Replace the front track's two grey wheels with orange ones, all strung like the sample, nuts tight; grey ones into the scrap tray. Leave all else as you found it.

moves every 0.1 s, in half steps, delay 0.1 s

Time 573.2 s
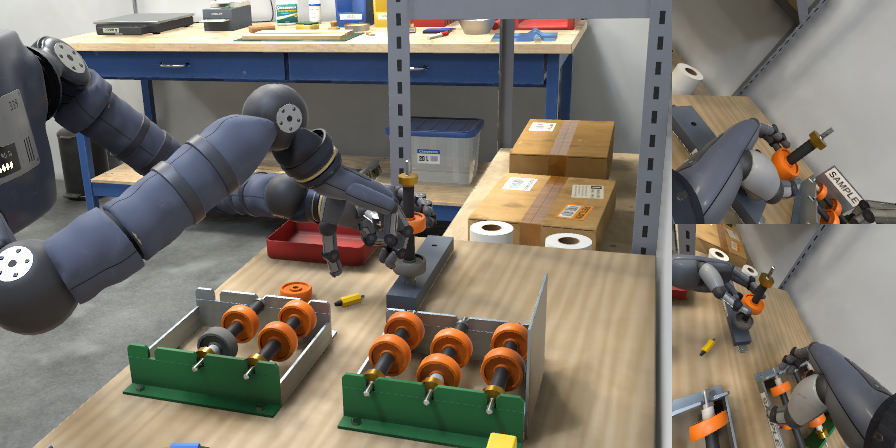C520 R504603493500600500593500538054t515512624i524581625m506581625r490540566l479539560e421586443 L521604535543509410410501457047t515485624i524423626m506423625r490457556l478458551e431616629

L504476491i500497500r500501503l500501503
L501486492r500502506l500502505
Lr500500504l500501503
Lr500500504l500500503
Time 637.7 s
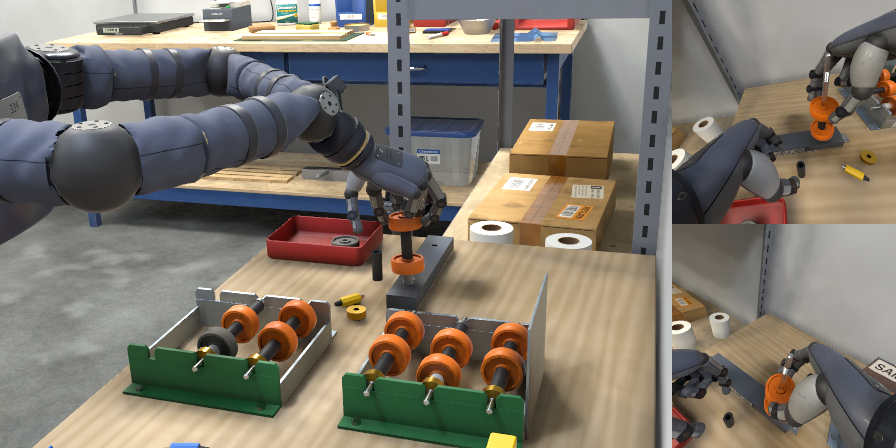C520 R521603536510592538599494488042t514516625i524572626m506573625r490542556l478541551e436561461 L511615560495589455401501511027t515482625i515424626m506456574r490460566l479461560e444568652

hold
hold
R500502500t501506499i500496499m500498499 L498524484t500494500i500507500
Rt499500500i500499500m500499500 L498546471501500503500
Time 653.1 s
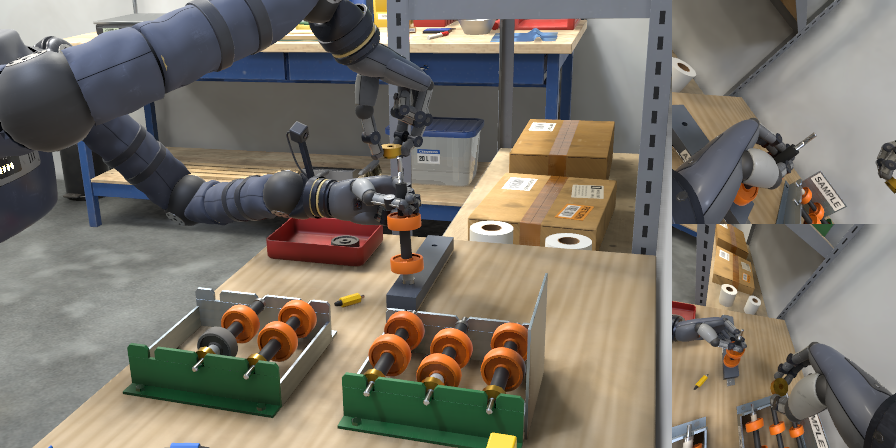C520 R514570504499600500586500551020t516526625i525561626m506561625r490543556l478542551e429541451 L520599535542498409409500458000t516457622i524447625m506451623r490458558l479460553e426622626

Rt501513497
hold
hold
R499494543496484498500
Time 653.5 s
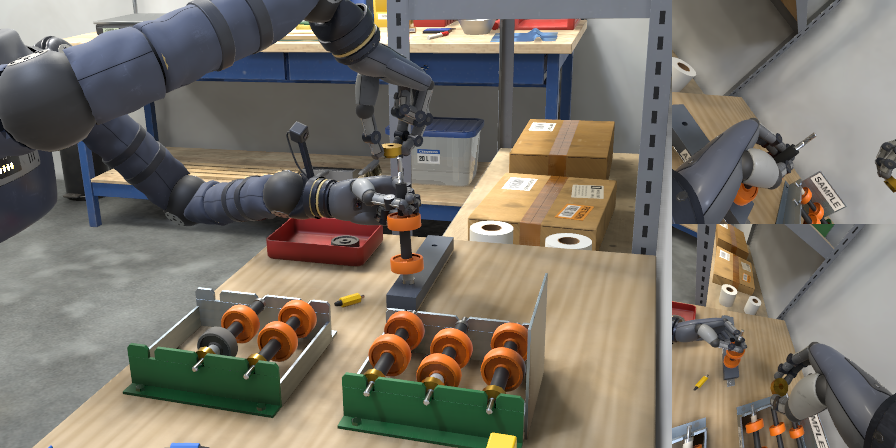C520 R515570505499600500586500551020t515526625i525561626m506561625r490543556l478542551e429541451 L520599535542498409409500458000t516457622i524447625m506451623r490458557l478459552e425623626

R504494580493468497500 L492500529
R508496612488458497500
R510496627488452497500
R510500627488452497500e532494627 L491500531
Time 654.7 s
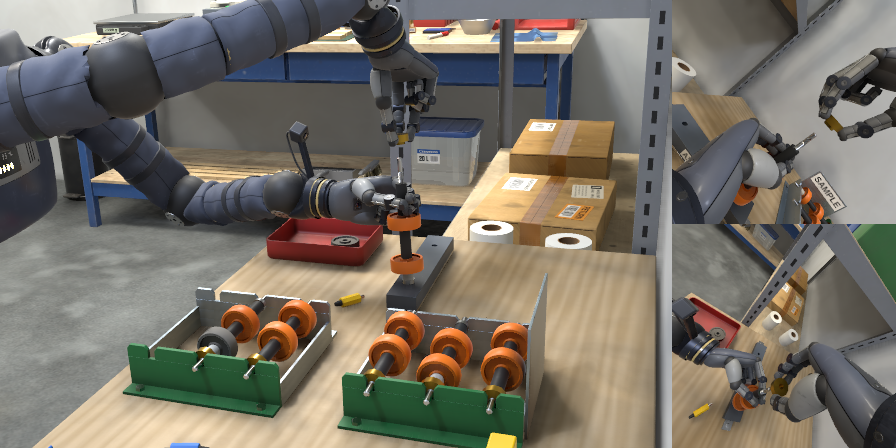C520 R519574540505599490550506587020t515526625i525561626m506561625r490543556l478542551e439541487 L520599535542498409409500458000t516457622i524447626m506451623r490458556l478459552e425623626

hold
hold
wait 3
R493494512
R491494516
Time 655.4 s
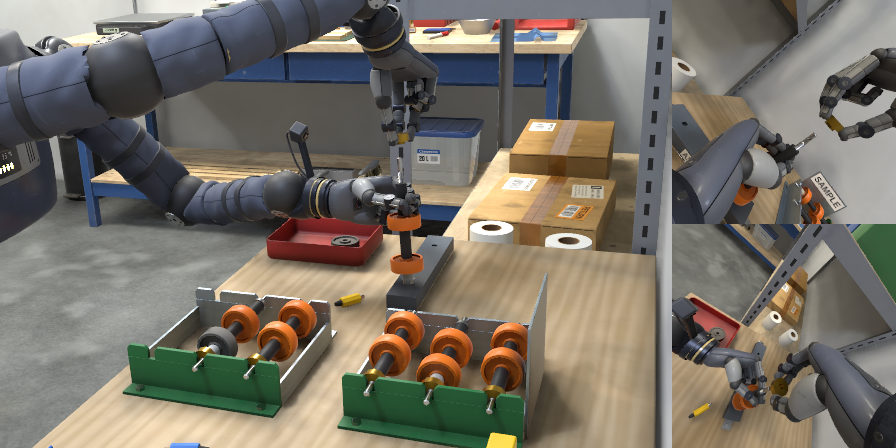C520 R519574539505599490550506587020t515526625i525561626m506561625r490543556l478542551e439541487 L520599535542498409409500458000t516457622i524447626m506451623r490458556l478459552e425623625

R491494516
hold
hold
R497508507500498500500
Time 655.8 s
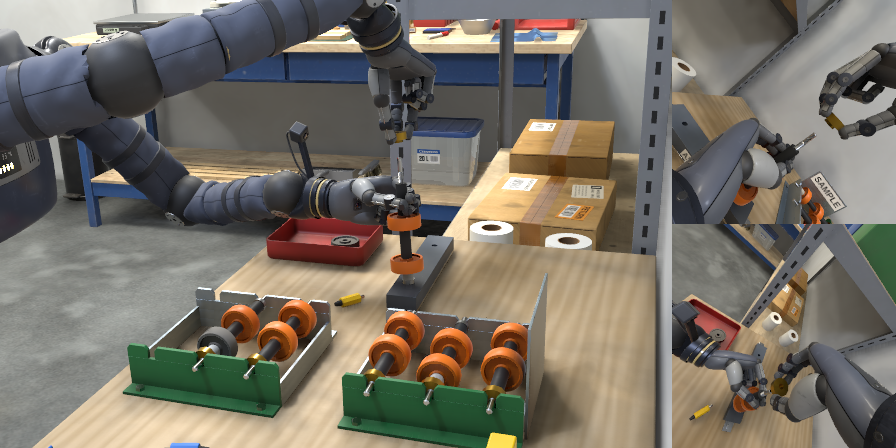C520 R519574540505599490550506587020t515526625i525561626m506561625r490543556l478542551e439541487 L520599535542498409409500458000t516457622i524447626m506451623r490458556l478459552e425623625

R497522507502498501500
R497522507
R495516507
R495510507
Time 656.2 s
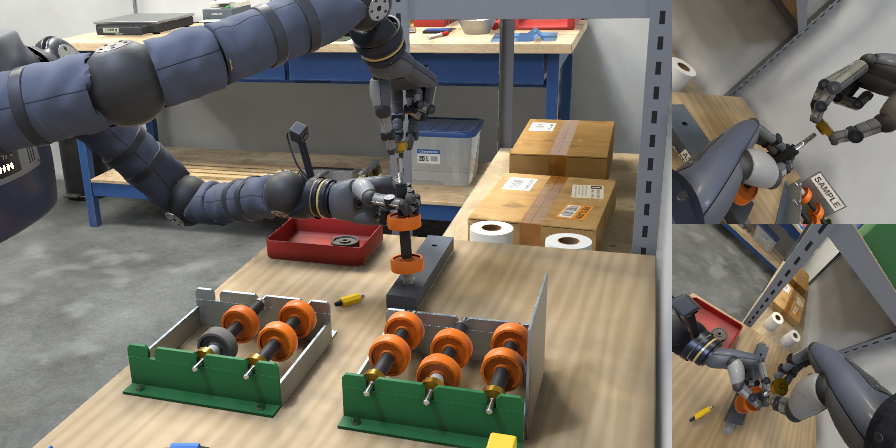C520 R519578540504600491549506587020t515526625i525561626m506561625r490543556l478542551e439544486 L520599535542498409409500458000t516457622i524447626m506451623r490458556l478459552e425623626

R495510507t500513497m499496498
hold
hold
R496496509
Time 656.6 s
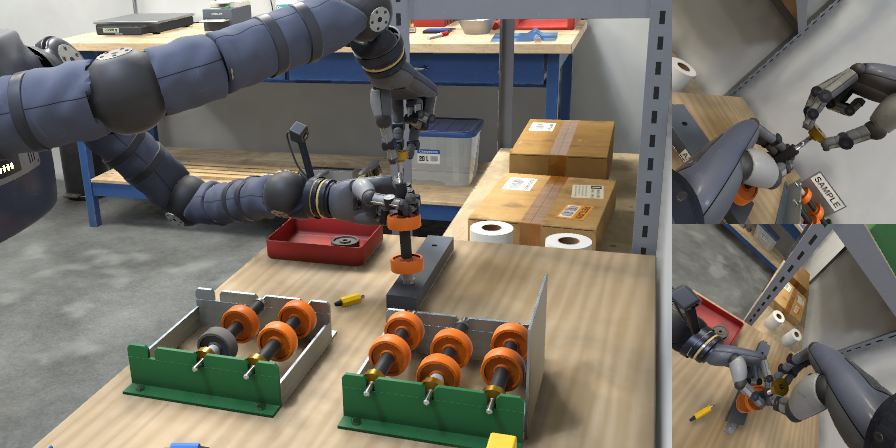C520 R519581540504600491549506587020t514526624i525561626m506562625r490543556l478542551e440545485 L520599535542498409409500458000t516457622i524447626m506451623r490458556l478459552e425623626

hold
hold
hold
R495512507
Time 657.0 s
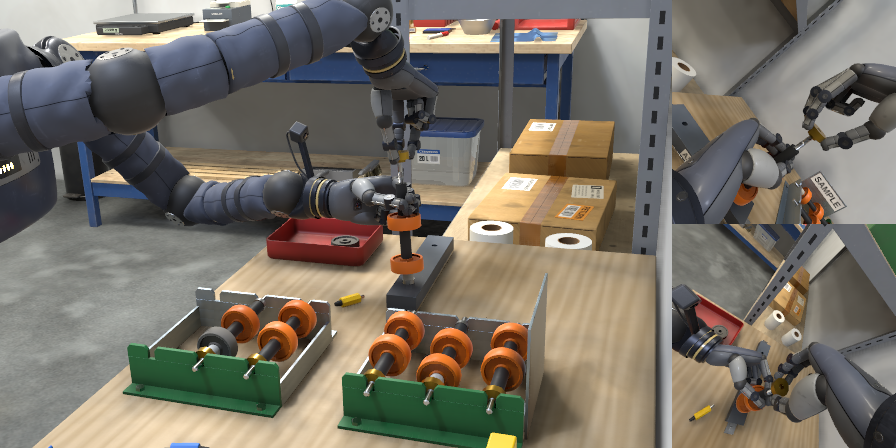C520 R519581540504600491549506587020t514527624i525561626m505562625r490543556l478542551e440545485 L520599535542498409409500458000t516457622i524447626m506451623r490458556l478459552e425623626

R498526505500500500500
R498526504
R498516505500504500500
R495508507501516498500
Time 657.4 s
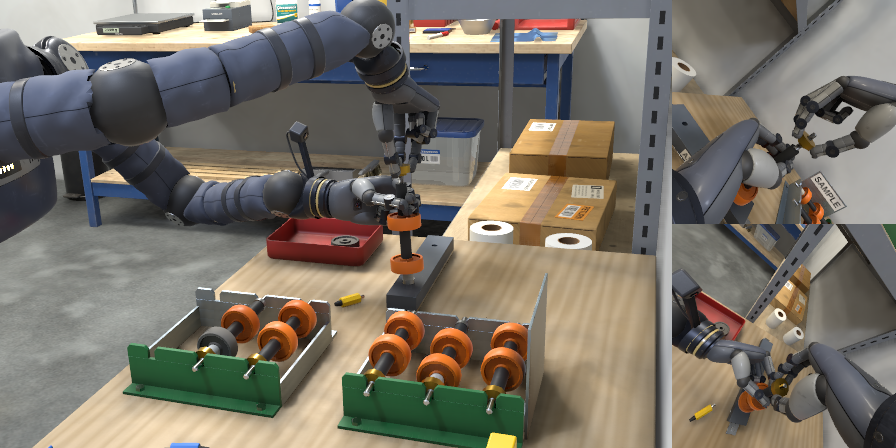C520 R519586539504600492549505587020t514526624i525561626m505562625r490543556l478542551e440548484 L520599535542498409409500458000t516457622i524447626m506451623r490458556l478459552e425623626

R497500507500534496500t503513497e494486469
R497496507501554494500e491472466
R497498507501568492500e490462474
R497498507503576493500
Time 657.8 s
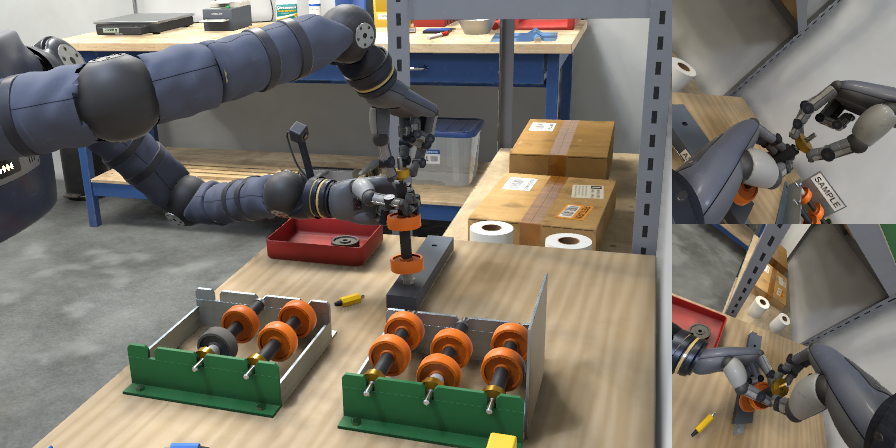C520 R520587539504600492574502567020t514526625i525560626m505562625r490543556l478542551e439546478 L520599535542498409409500458000t516457622i524447626m506451623r490458556l478459552e425623626

R496496505503580493500
R496498505504578491500
R495498507501574492500
R495496507501568494500e503500543
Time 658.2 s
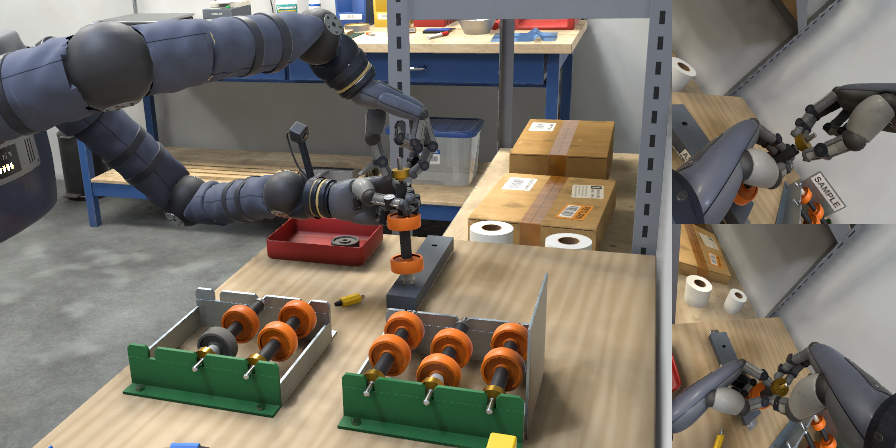C520 R520587539506600492599496515020t515526624i525561626m505562625r490543556l478542551e437537479 L520599535542498409409500458000t516457622i524447626m506450623r490458556l478459552e425623625

R497496507502558495500e509522539
R495498507502534496500e507520523
hold
R497496507498502499500
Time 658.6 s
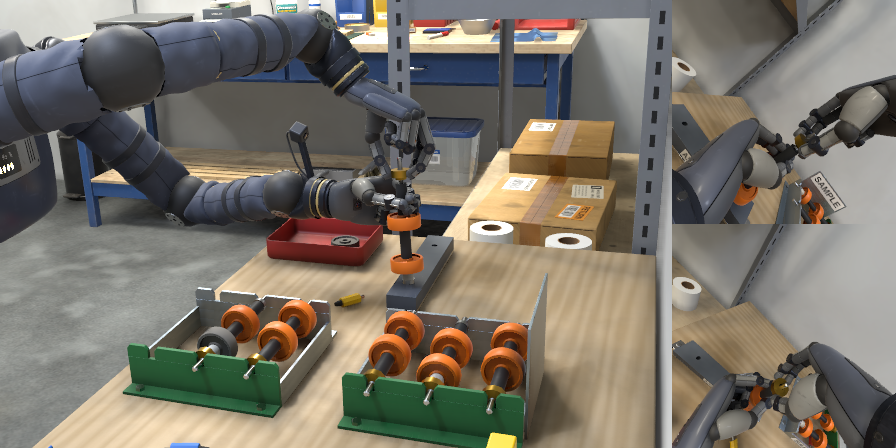C520 R520587538506599492598493481020t515526624i525561626m505562625r490543556l478542551e438539486 L520599535542498409409500458000t516457622i524447626m506451623r490458556l478459552e426623625

hold
hold
R495496507t502510498i498494498m500497499
Rt501503500i499498500m500499500e502510496
Rt500499500i500501500m500501500
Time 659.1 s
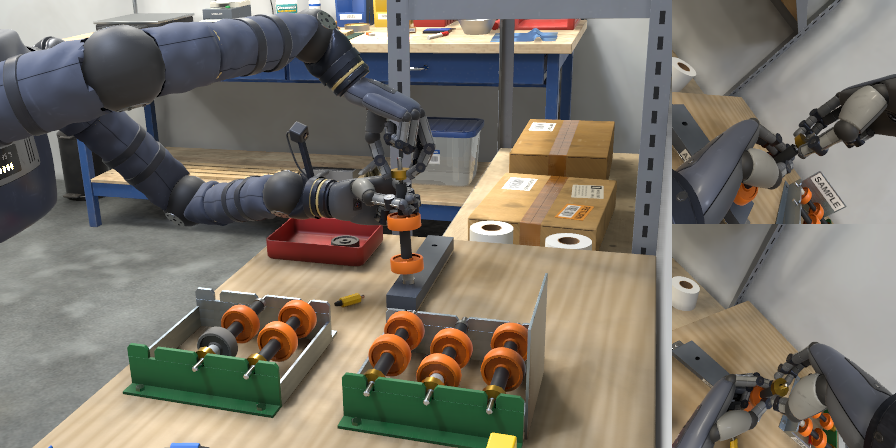C520 R520587539506599491598492481020t515526625i525561626m505562625r490543556l478542551e438539487 L520599535542498409409500458000t516457622i524447626m506451623r490458556l478459552e426623625

R495496511499494502500t500498500i500502500m500502500
R492498529496464505500t500497500i500503500m500503500
R484500546494438508500t500496500i500504500m500504500
R466500542496452505500i500509500m500507500r500498504l500499504
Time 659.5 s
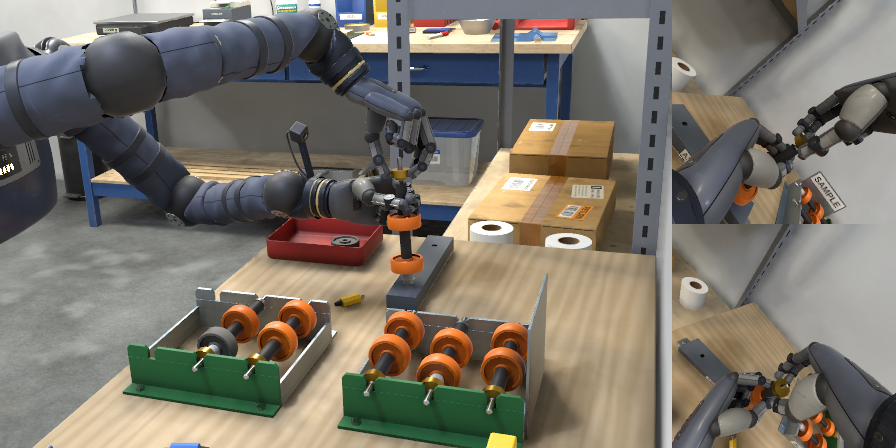C520 R519587540505599491600494492026t514524625i525563626m505565625r490543556l478542551e439541486 L520599535542498409409500458000t516457622i524447626m506451623r490458556l478459552e426623626

R456500526497480501500t500499499i499507499m501505499r500499503l500499503
R478494490m501504499r500498506l501498506
R505490459500498500500t501501500r500499504l501499503
R508490438m500499500r500500504l500500503
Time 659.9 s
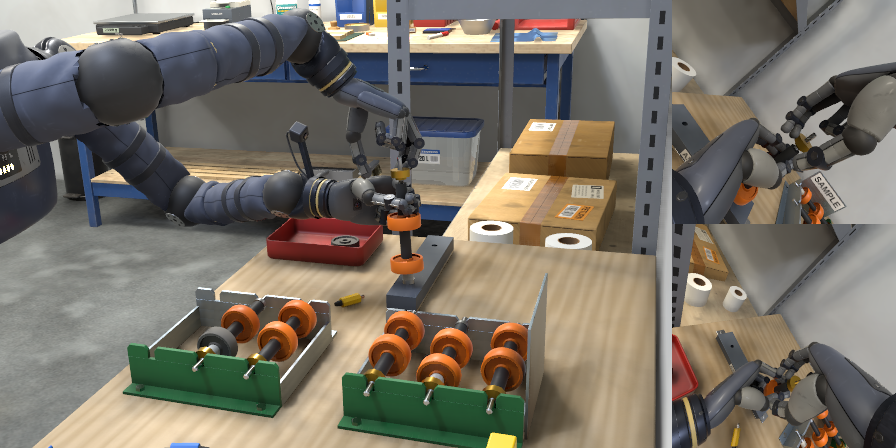C520 R514588544505599490599497515037t514521624i524571626m507575625r490541560l478540555e439542480 L520599535542498409409500458000t516457622i524447626m506450624r490458556l478459552e426623625

R502490435500500500500m499493499r500500502l500500502
R527492473i498493499m499493499r500500502l501499502
R557494520497498501500i498490499r500500502l501500501
R536500548i500497500m500499500r500500502l500500501
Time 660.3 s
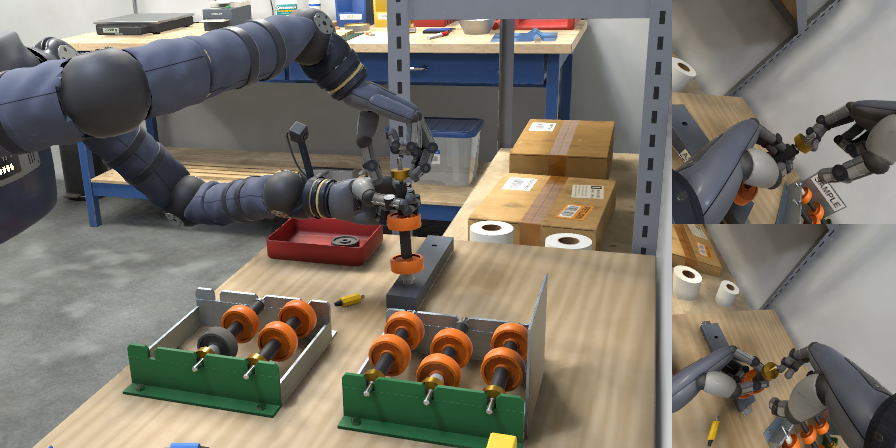C520 R519586532505599491599497517036t515522625i524573625m507572625r490541564l478539558e438543473 L520599535542498409409500458000t516457622i524447626m506451623r490458556l478459552e426623626

R496502553498498499500i500501500r500499501l500500501
R486500553
R489500556501498498500t507504500i500501500
R460502546500496500500t508508499e500492496
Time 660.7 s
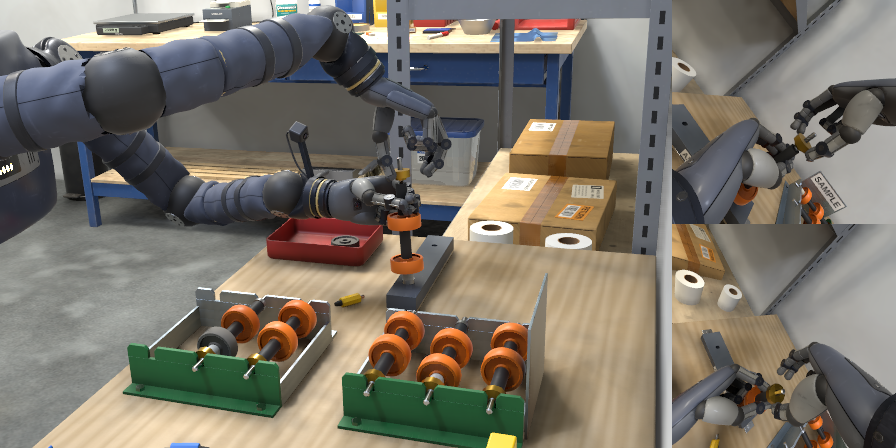C520 R522587539504599490598498518040t509516625i523571625m507571625r490540566l479539560e439545484 L520599535542498409409500458000t516457622i524447626m506451623r490458556l478459552e426623626

R429502522t506509499e492482453
R453494482498498499500t500502500
R500490454
R514490438498498499500t498499500
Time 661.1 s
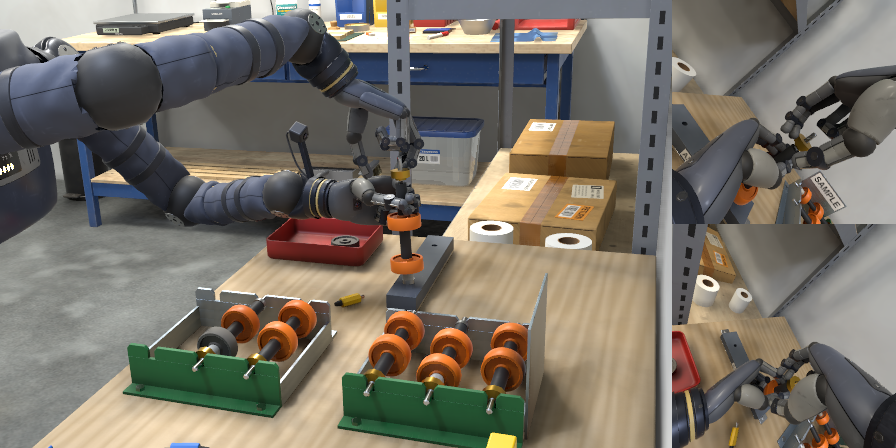C520 R513588543505599490598497522034t517524624i524571625m508574625r490540566l479539560e439543478 L520599535542498409409500458000t516457622i524446626m506450624r490458556l478459552e426623626

R506492437t499499500m497492499
R529494473499500502500m498493499 L491500531
R556496522i498491499m499498500
R534500552498498499500i500497500m500501500
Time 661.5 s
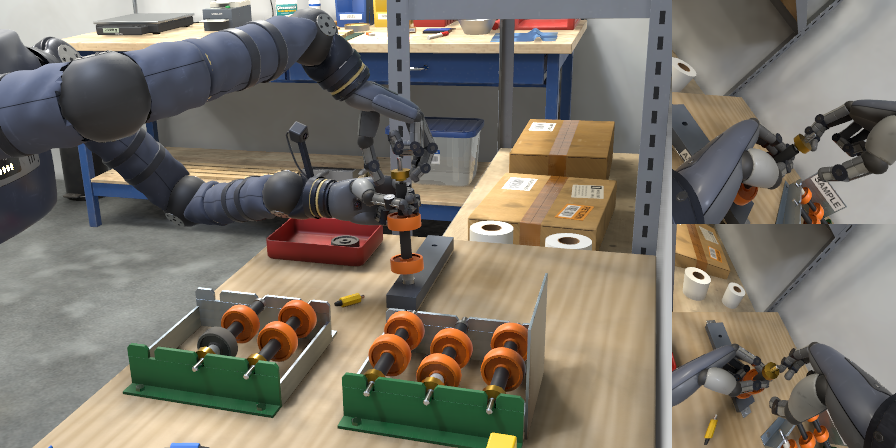C520 R519586532505599490597498523034t515523624i524573626m506571625r490540566l479539560e438544473 L520599535542498409409500458000t516457622i524447626m506451623r490458556l478459552e425623626

R494502554498496499500i500499500
R482500551i500501500e504494530
R487500555500498500500t507503500i500501500
R458502545498498499500t509507500
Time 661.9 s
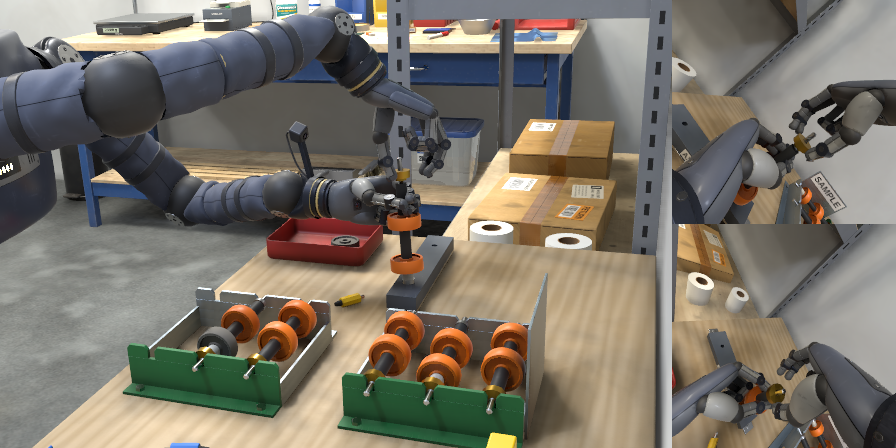C520 R522587540504599490597499525039t509517624i524571625m506572625r490540566l479539560e439545483 L520599535542498409409500458000t516456622i524447626m506451623r490458556l478459552e426623626

R429502517499498497500t507509500
R456494476501498498500t501503500
R503488453500498500500t498500500
R518490440497498501500m499497499
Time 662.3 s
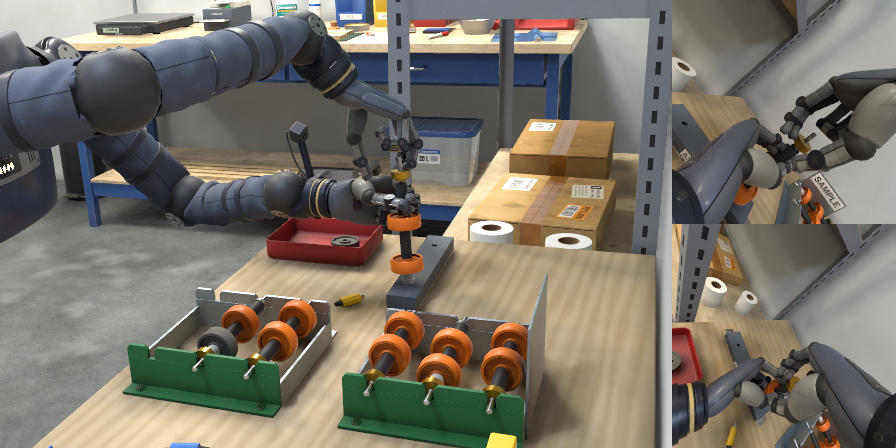C520 R513588543505599491596498528034t518524624i524571625m507575626r490540566l479539560e438544477 L520599535542498409409500458000t516457622i524446626m506450624r490458556l478459552e426623625

R511492439t498499500m498491498e490496458
R531494474497500501500m499492498
R555494524t500499500i498490499m500498500
R531500555498496499500i500497500m500501501
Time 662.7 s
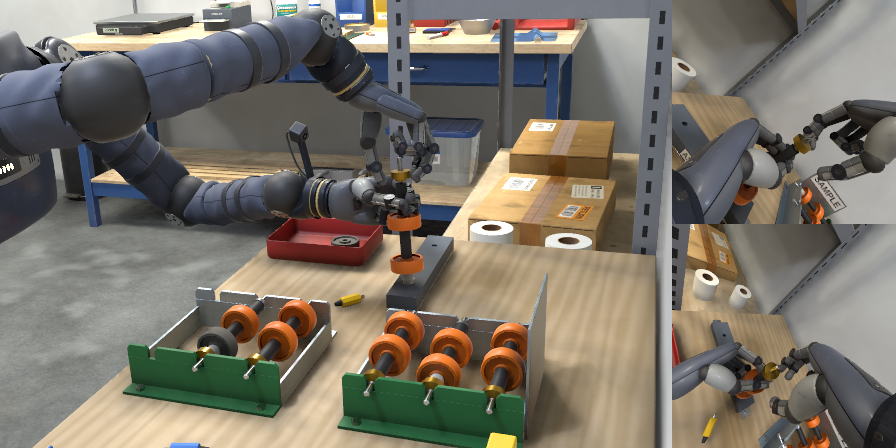C520 R519587532504599490596499529034t515523624i524573626m506570625r490540566l479539560e438544473 L520599535542498409409500458000t516456622i524447626m506451623r490458556l478459552e425623626

R491502555
R480500550501498498500i500501500
R485502555500498500500t507503500
R458502541500496500500t508507500
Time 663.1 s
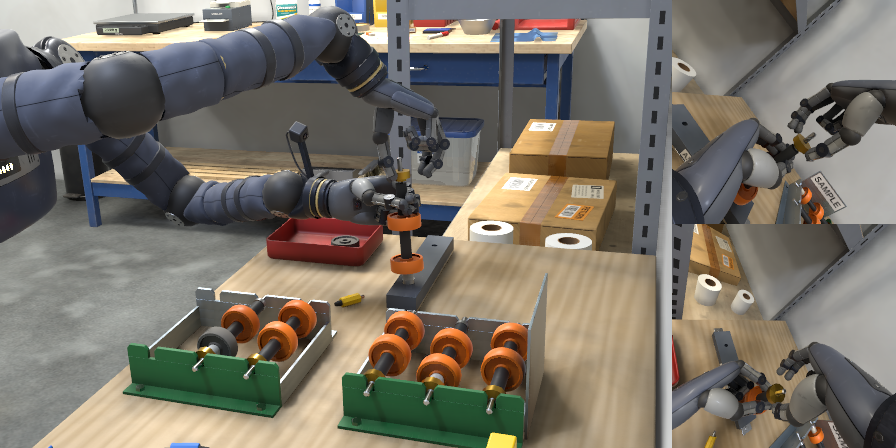C520 R522587540504599490595499531039t509517624i524571626m506571626r490540566l479539560e439546482 L520599535542498409409500458000t516456622i524446626m506451623r490458556l478459552e426623626

R429500513t506509500e489484441
R457494473498498499500t501503500
R505490454t499500500
R521490442497498501500m499497499
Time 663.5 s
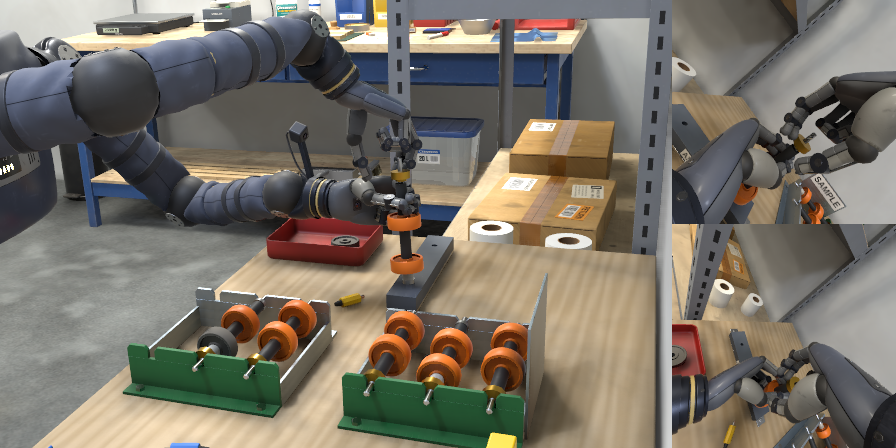C520 R513588542505599491594499534034t517524625i523571625m507574626r490540566l479539560e438544476 L520599535542498409409500458000t516457622i524446626m506450624r490458556l478459552e426623626

R508490436m498491498
R497492453t499499500m500493498
Ri498489499m500499500
R496496509
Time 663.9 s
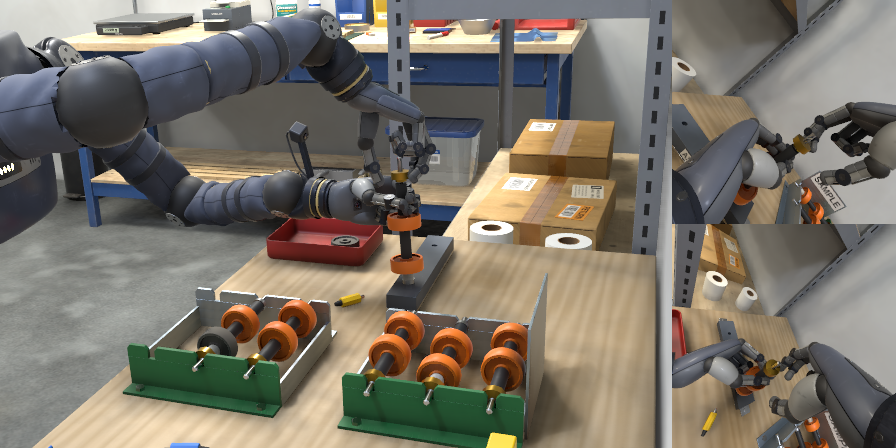C520 R517587530504599490594499535034t516523625i524574626m506570625r490540566l479539560e437545468 L520599535542498409409500458000t516457622i524447626m506451623r490458556l478459552e426623626

Ri500499500
Ri500501500m500501500
Ri501502500
hold
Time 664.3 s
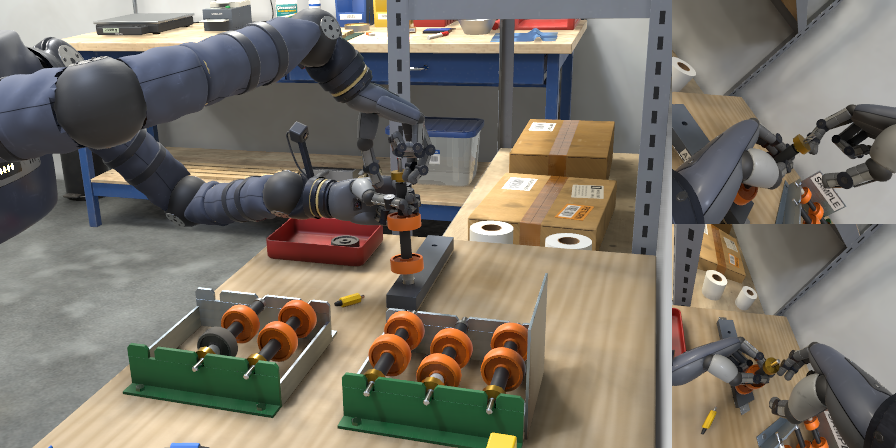C520 R517587530504599490594500535033t515522625i523570625m506571625r490540566l479539560e437545468 L520599535542498409409500458000t516457622i524447626m506451623r490458556l478459552e426623626

R498494505
hold
R495496507
hold
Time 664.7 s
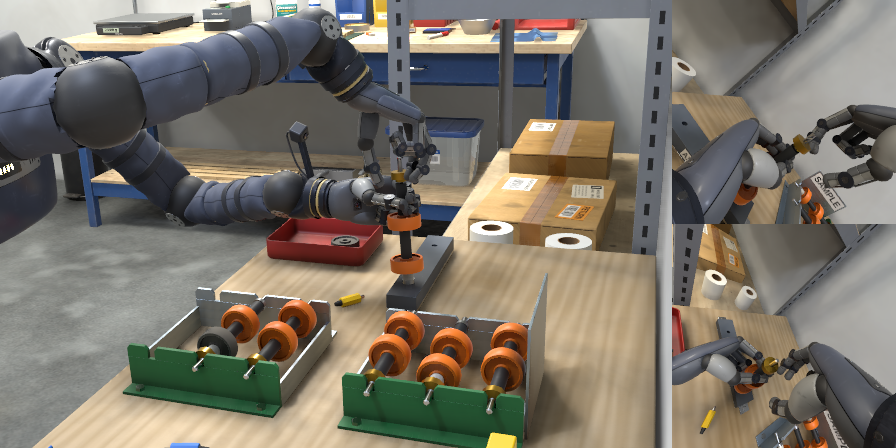C520 R517587530504599490594500535034t515522625i524572625m506571625r490540566l479539560e437545468 L520599535542498409409500458000t516457622i524447626m506451623r490458556l478459552e426623626

hold
R532496531500496500500
R559498554500492500500
R528502560498490499500
R485502550498490499500
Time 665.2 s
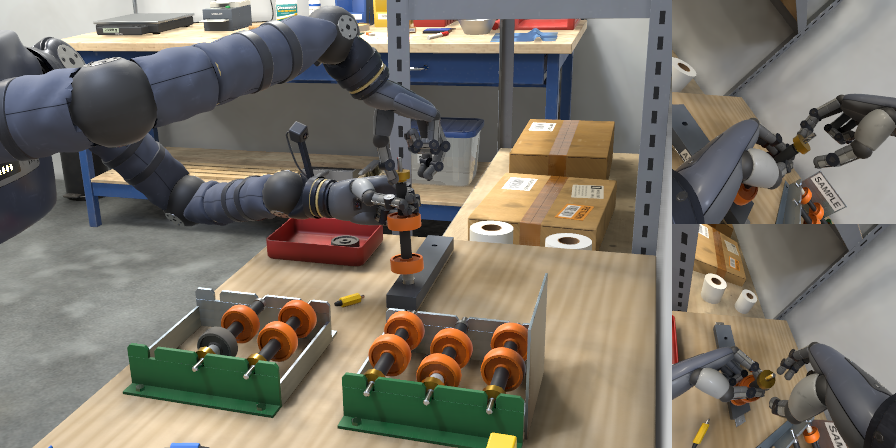C520 R524587534504599491592500538034t515522625i524572625m506571625r490540566l479539560e439547478 L520599535542498409409500458000t516457622i524447626m506451623r490458556l478459552e426623626

R475500548500492500500e502492516
R476502555500492500500t507502500e504496521
R450500539498490499500t509506500e497496477
R428500505498490499500t507509499e487490431
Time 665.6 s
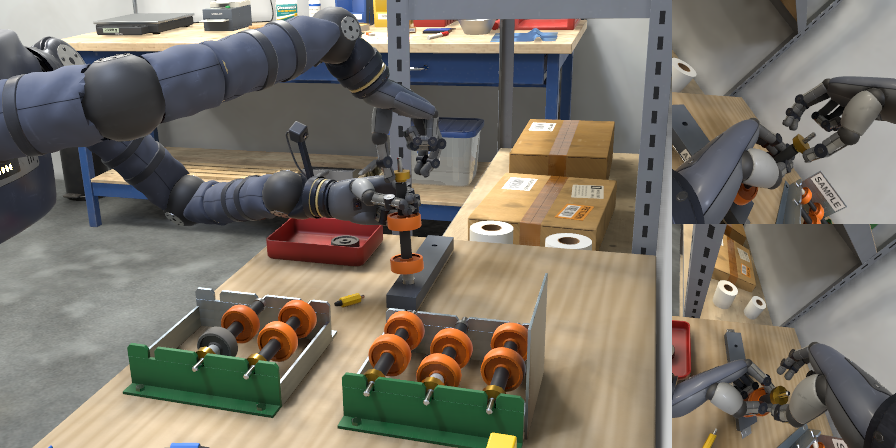C520 R521588542504599490590501544041t511515625i524572625m506571625r490540566l479539560e440547482 L520599535542498409409500458000t516457622i524446626m506450624r490458556l478459552e426623626

R463492469500492500500t501503500e490498443
R513490455499492502500t498500500e494510473
R530492446497492501500t498499500m499496499e498508480
R523492447497492501500m498491498
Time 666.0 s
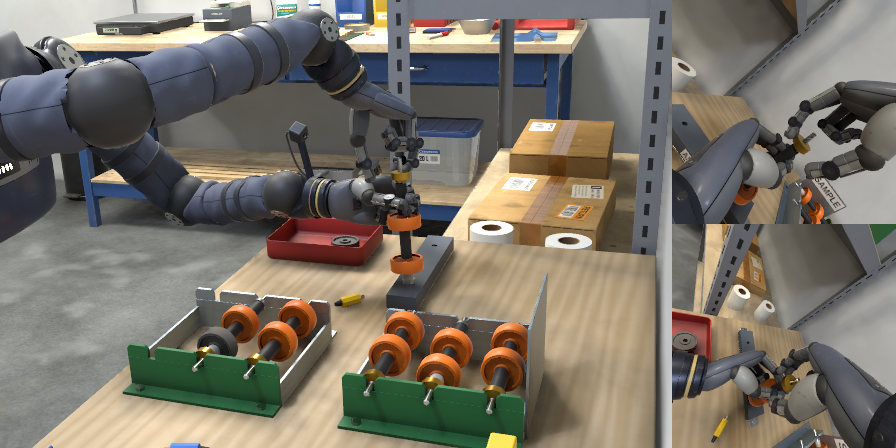C520 R515588539505599490586501551037t516523624i524572625m508578627r490540566l479539560e438546473 L520599535542498409409500458000t516457622i524447626m506451624r490458556l478459552e425623625

R537494486497494501500i498495500
R548498541499492502500i498491499m500499500
R516502564497490501500i499497499m501501500
R478502551498492499500
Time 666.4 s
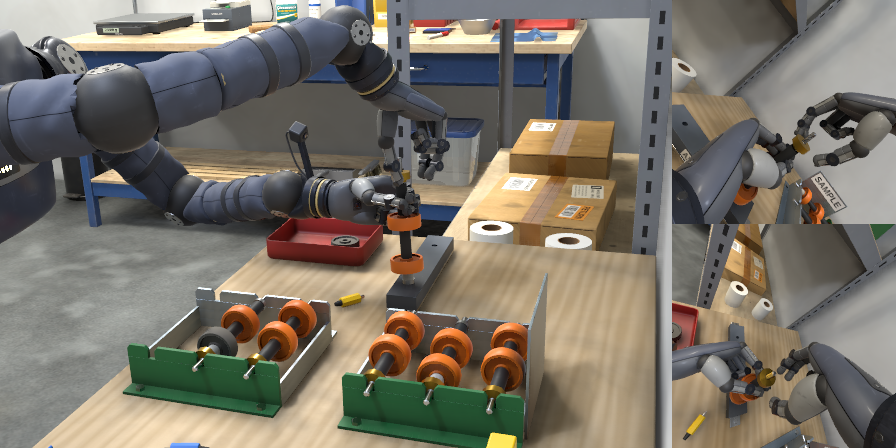C520 R524587535504599490582502556033t515523624i524571626m506570625r490540566l479539560e440548479 L520599535542498409409500458000t516457622i524447626m506451623r490458556l478459552e425623626

R468498543500492500500i500501500m500501500
R468500547500490500500t507503500
R449500528500490500500t508505500e495496463
R432498490498492499500t506508499e484490421
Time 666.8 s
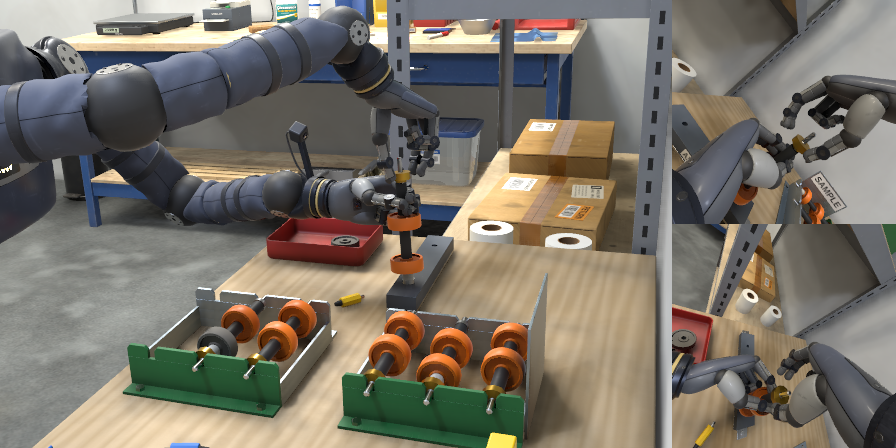C520 R520588543504599490578503562039t512517625i523571625m506571625r490540566l479539560e440549481 L520599535542498409409500458000t516456622i524446626m506451624r490458556l478459552e425623626

R469492462498492499500t501502500
R521490461499492502500t499500500
R544492454498492504500t498499500
R538492453497492501500m498491498
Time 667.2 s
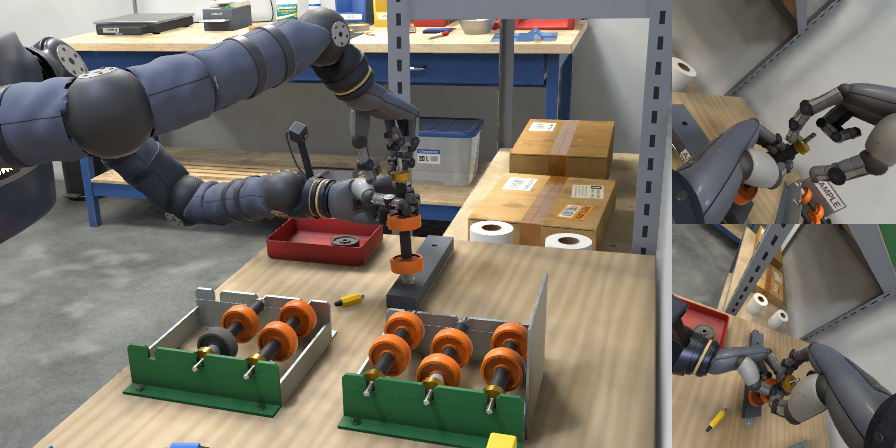C520 R515587538505599490573503568037t517523624i523571625m508579627r490540566l479539560e438549472 L520599535542498409409500458000t516457622i524446626m506450624r490458556l478459552e426623626

R538494493498494499500
R537500549498494499500i499492499m500499500
R510502568497492501500i500498500
R472502549497490501500
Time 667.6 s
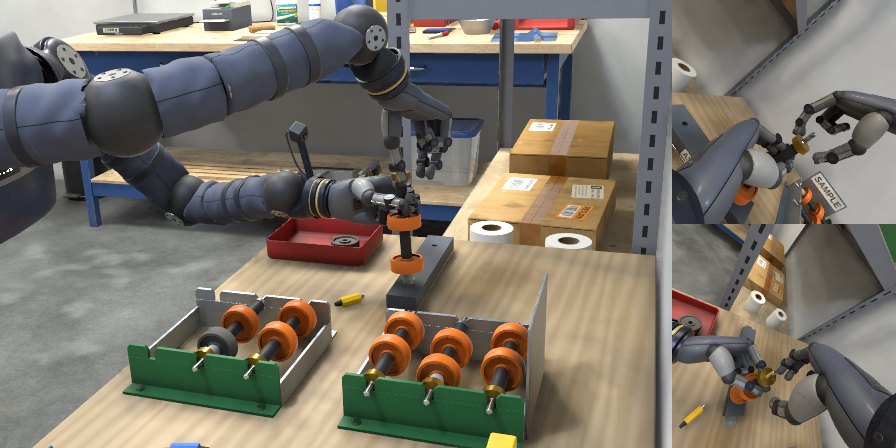C520 R525587536505599490569504572033t515523624i524571625m506570625r490540566l479539560e440550483 L520599535542498409409500458000t516456622i524446626m506451623r490458556l478459552e425623626

R461500535500490500500i500501500m500501500
R460502541500490500500t506503500e500498491
R449500521500492500500t508505500
R436496481498492499500t506507500
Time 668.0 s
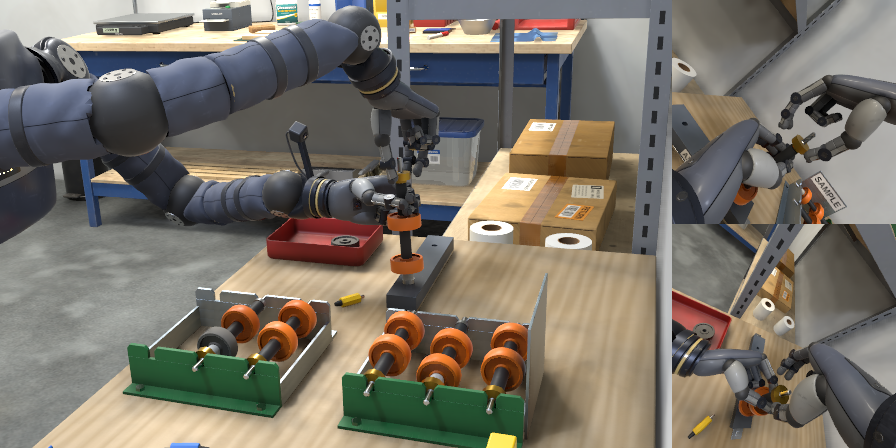C520 R519588543505599490564505577039t512517624i524571625m506571625r490540566l479539560e440550483 L520599535542498409409500458000t516456622i524446626m506451623r490458556l478459552e426623626

R473494458497492501500t501502500
R525492467499490502500t499500500
R554492467499492502500t498499500
R548492460497494501500m498491498
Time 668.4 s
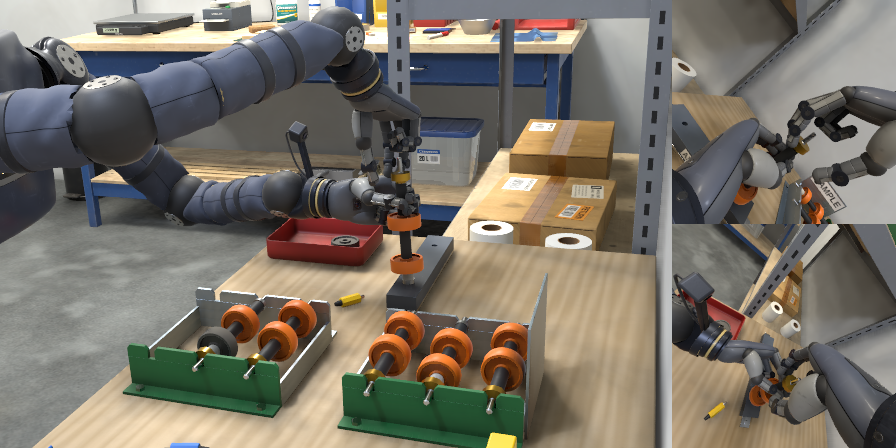C520 R515588537505599490558505582037t516523624i524571625m508579626r490540566l479539560e439551474 L520599535542498409409500458000t516456622i524446626m506450624r490458556l478459552e426623626

R533492480498494499500
R515498522498492499500i498491499m500499500
R490500548498492499500e503492528
R470500544497492501500i500499500e496492489
